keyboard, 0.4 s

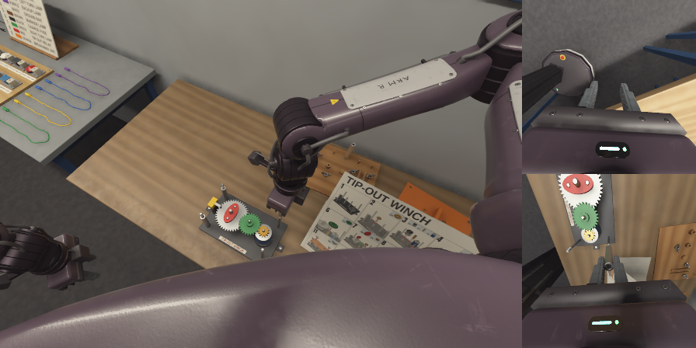R 60 556 228, 0 100 0, 49 0 87, 15. L -450 655 90, 0 100 0, -48 0 88, 41. Base. Head -10 60. Camera 1615, 0 87 50, 100 0 0

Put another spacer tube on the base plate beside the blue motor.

R> f7 x15
